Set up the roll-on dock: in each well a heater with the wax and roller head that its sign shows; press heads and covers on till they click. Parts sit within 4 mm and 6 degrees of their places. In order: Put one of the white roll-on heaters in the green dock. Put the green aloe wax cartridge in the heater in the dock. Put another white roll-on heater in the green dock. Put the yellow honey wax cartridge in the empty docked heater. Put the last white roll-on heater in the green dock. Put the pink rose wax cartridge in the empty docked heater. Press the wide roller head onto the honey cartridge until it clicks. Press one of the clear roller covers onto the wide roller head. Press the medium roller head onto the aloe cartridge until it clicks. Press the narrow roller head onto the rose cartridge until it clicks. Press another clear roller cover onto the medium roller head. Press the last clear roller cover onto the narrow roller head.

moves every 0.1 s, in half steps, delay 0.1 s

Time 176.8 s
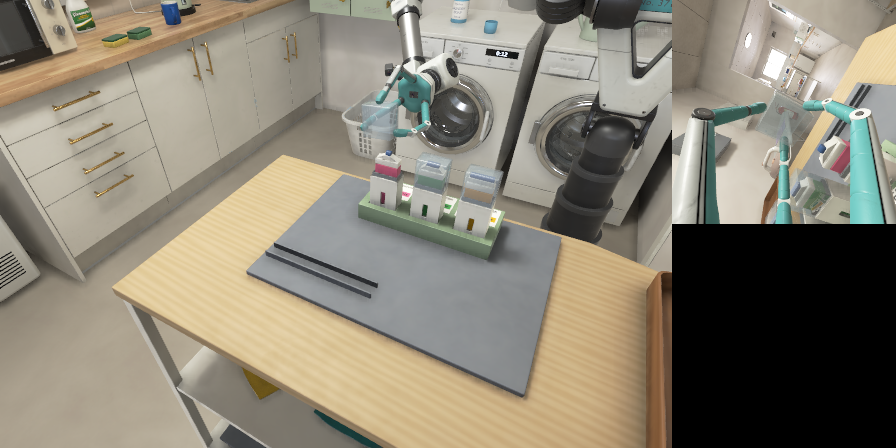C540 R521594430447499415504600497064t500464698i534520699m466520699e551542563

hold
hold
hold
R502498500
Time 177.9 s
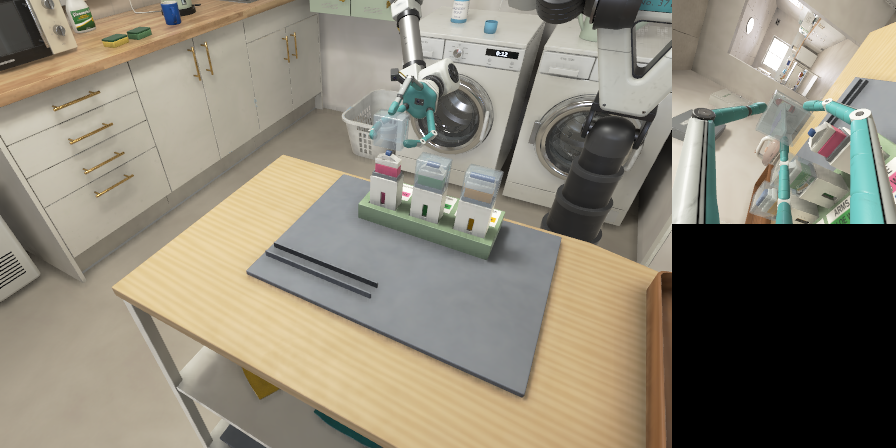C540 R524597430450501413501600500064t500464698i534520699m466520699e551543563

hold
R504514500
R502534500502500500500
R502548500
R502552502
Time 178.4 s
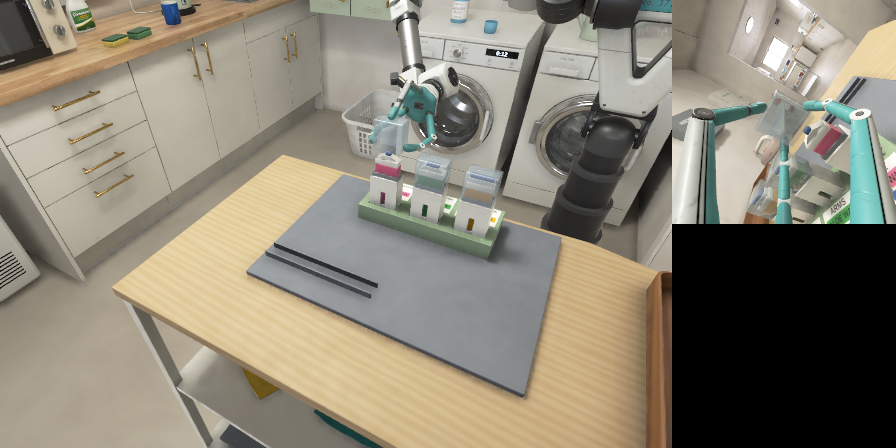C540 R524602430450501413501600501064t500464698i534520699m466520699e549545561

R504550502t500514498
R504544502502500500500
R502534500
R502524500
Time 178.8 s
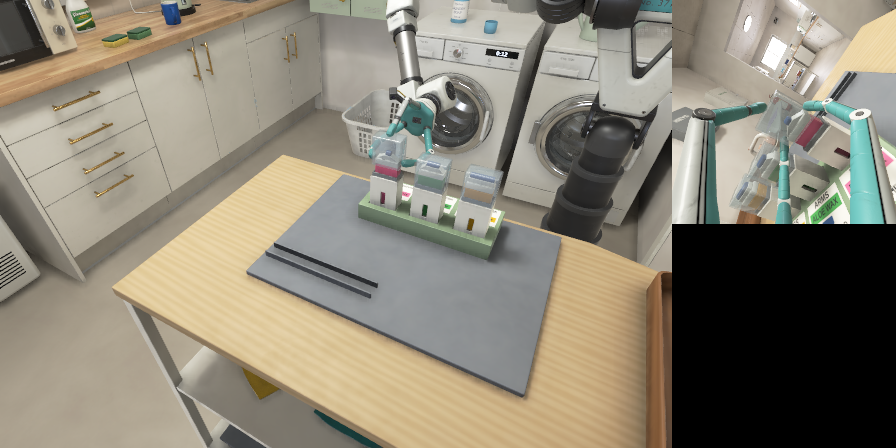C540 R524610430450502413501600502064t500464699i534520699m466520699e547550559

hold
hold
hold
hold
R500498498503500494500
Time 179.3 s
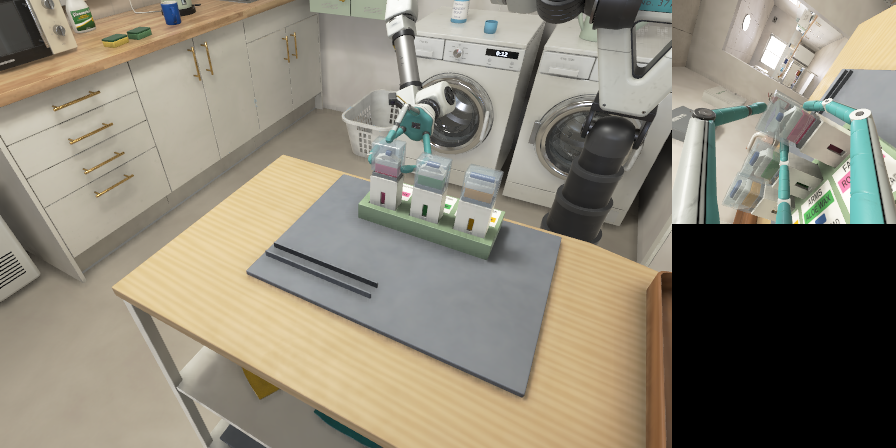C540 R524612430450502413501600502064t500464699i534520699m466520699e546551558

R496498498507500489500
R496498498507500489500
R500500498
R506502499m532489492
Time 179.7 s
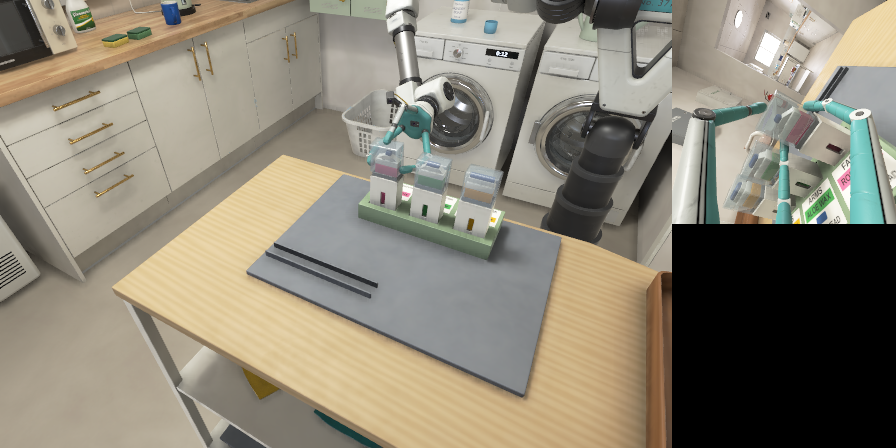C540 R523613430450508414506600505064t500464699i534520699m466520699e547549559

R510502501
R512500503498500502500
R510500503497500506500
R508504501493500509500
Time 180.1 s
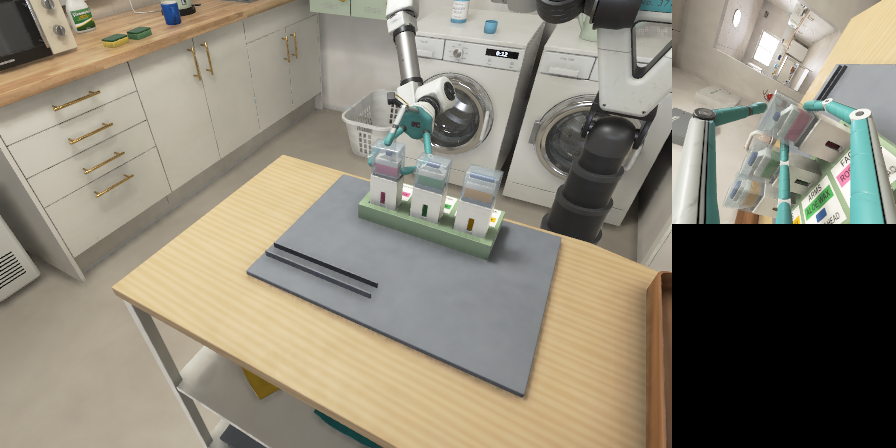C540 R524613430450507414505600505064t500464699i535520699m466521699e547550559

R506506501493500511500i468489492
R504504502
R502502502
hold
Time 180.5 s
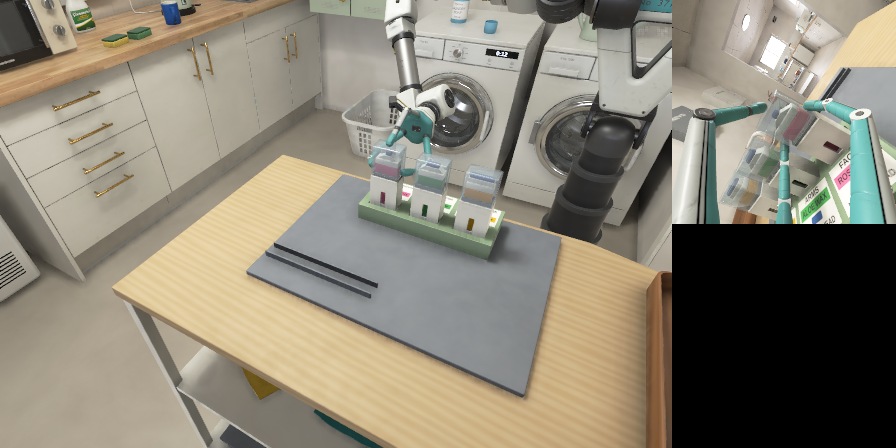C540 R524614430450502413501600502064t500464699i535521699m466521699e546553557

hold
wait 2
R504502500t500523495i454481484m544480485
R504506500t500526493i451479481m548478482
R504510500t500527493i450478481m549477482
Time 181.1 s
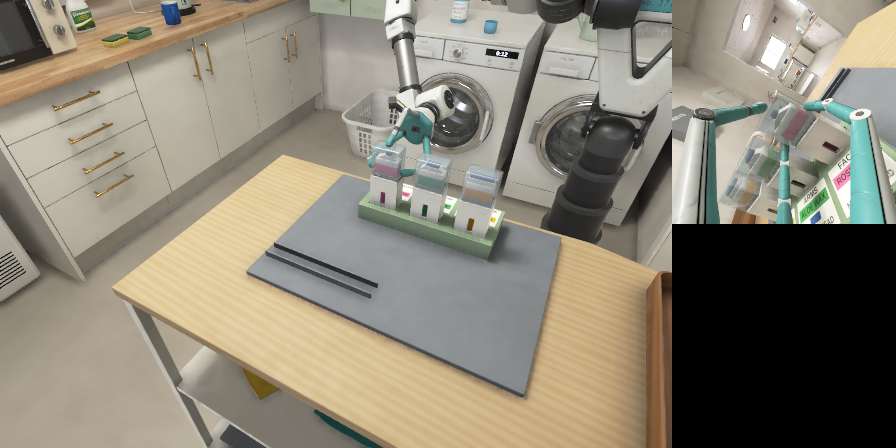C540 R524615430450502413501600502064t500465698i534521699m466521699e546553557

R502510500t500525494i453480483m547479483
R502514500500500500500i453481483
R502516500i451481482
R502520500t500527493i450481481m548479482
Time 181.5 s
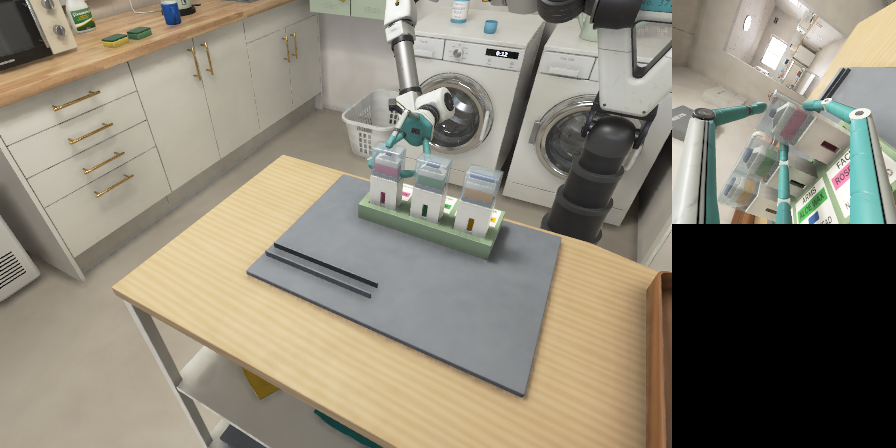C540 R524615430450501413500600501063t500464699i534519699m466519699e545554556

R502522500
R502524500i450482482
R502526502t500531493
R502528502m548484483
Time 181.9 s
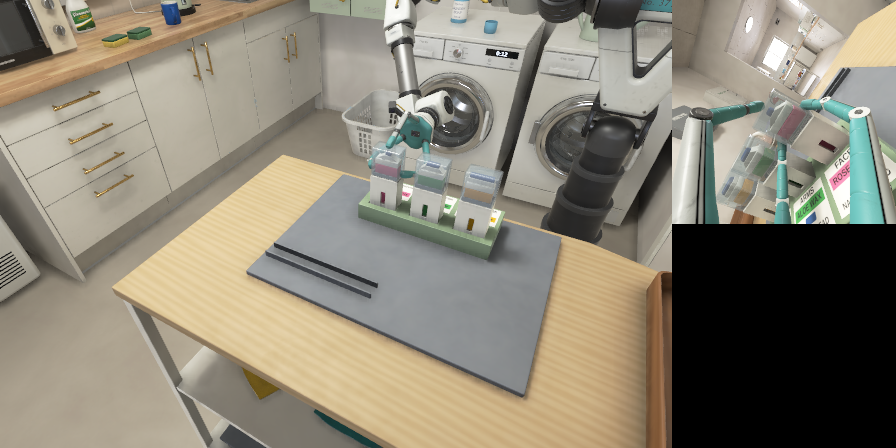C540 R524616430450500413499600500064t500459699i534514698m466515698e545556555

R502530502t500537490i456480485m544480485
R502532500
R502532500
R502530502
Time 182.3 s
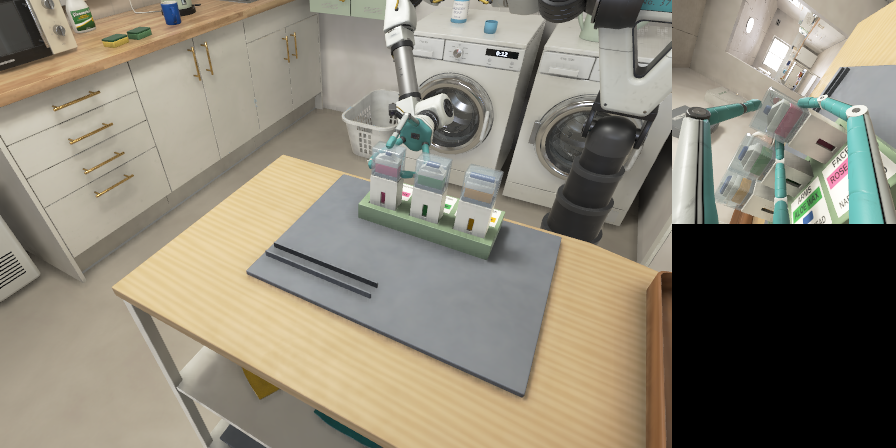C540 R524618430450499413499600499065t500454699i534509698m466509698e544557555

hold
hold
hold
R502512502t500523497i477493495m523493495
R502502502t500501500i500500501m500500501
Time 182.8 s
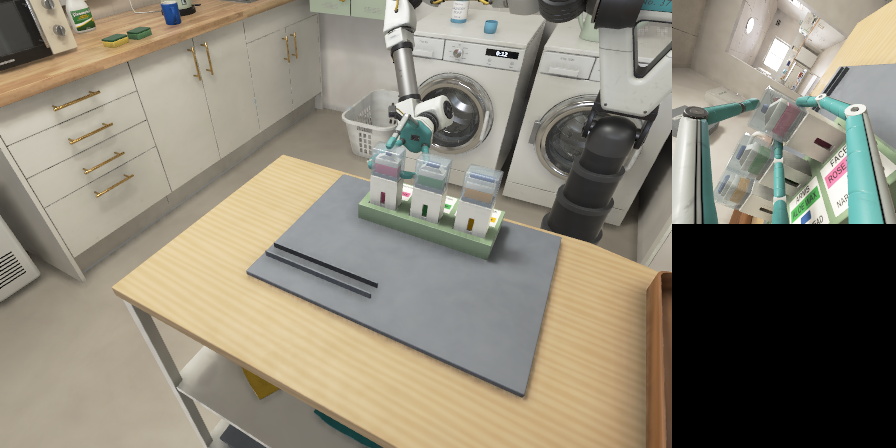C540 R524618430450499413499600499066t500452699i534507698m466508698e544557555

R502494502t500499500i501501500m499501500
R502484502t500499500i501501500m499501500
R502476500i501502500m499502500
R504472500t500498500i502502500m499501500
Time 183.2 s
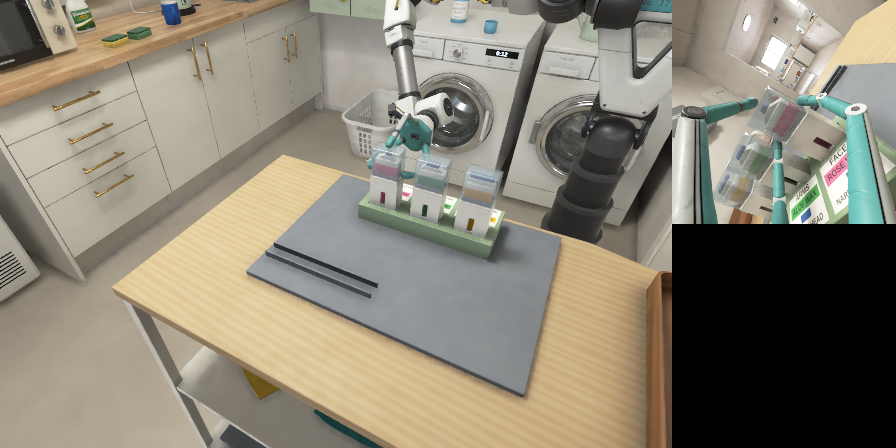C540 R523618430450502413501600501071t500450699i537508698m463510699e545555556

Rt500497500i506509500m494509500
R504488500t500499501i506512501m493513501
Rt500502501i504511501m496511501
Rt500504501i501507501
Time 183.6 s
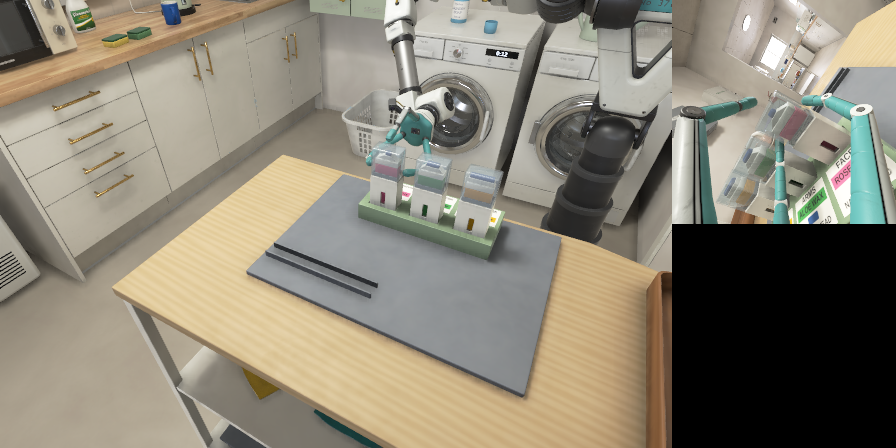C540 R524615430450502413501600501084t500448699i542519699m457520699e546553557

Rm501502500
Rt500502500
Ri500501500
hold
R509492509
R519480526
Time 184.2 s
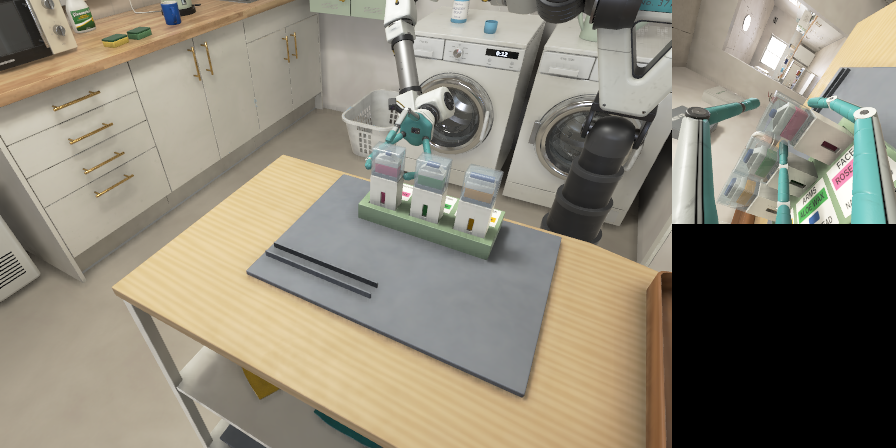C540 R524615430450501413501600501084t500452700i542524699m458524700e546553557

R530466547t500495500i505503500m495503500
R540452567t500489500i510506500m491506500
R531432571t500489500i510506500m490506500e551408550
R508410564e567394556
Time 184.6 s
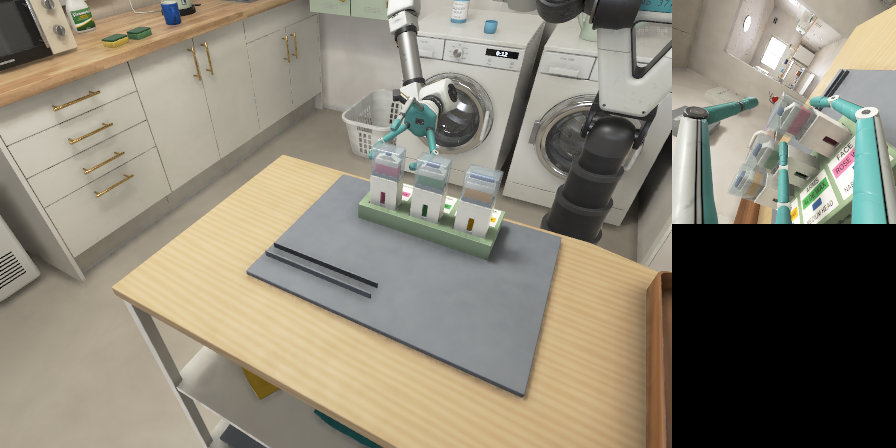C540 R528610438450502413501600502099t500444700i549528700m452528700e551542562

R478390548
R457382532t500499500
R446384519
R445392513
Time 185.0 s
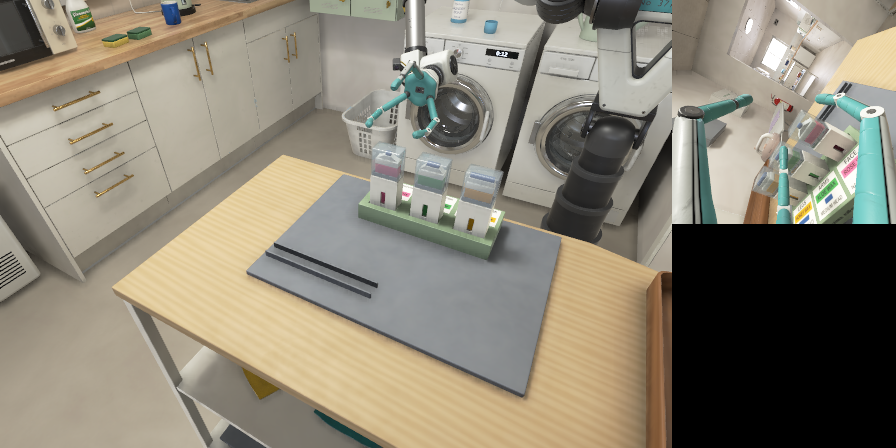C540 R525595446450502413501600501108t500440700i552530700m447530700e560528569

R451406511
R457420508
R468440505
R482464504
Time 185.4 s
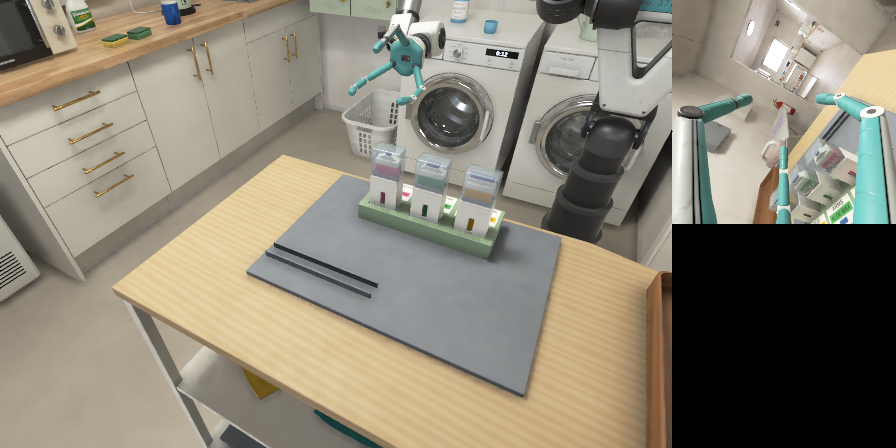C540 R516577448450501413501600501108t500440700i553530700m447530700e573515574

hold
hold
hold
R504498498
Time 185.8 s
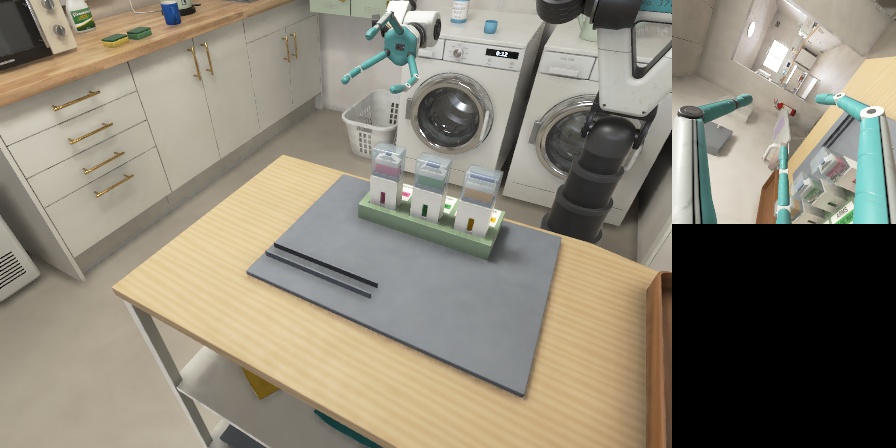C540 R514574448450501413501600501108t500440700i553530700m447530700e574514574

hold
hold
hold
hold
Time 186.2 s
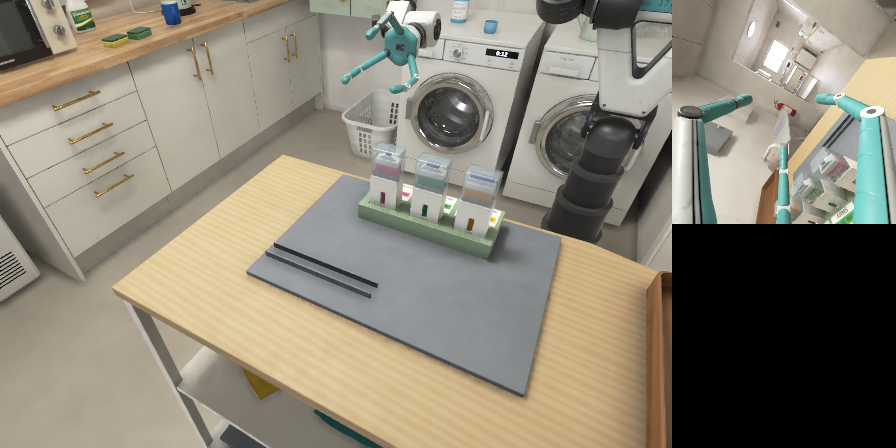C540 R514574448450501413501600501108t500440700i553530700m447530700e574514574

hold
hold
hold
hold
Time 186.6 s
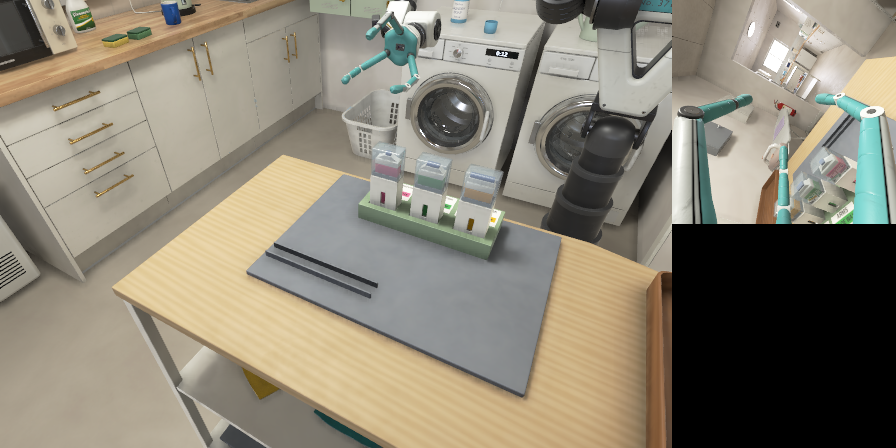C540 R514574448450501413501600501108t500440700i553530700m447530700e574514574

done
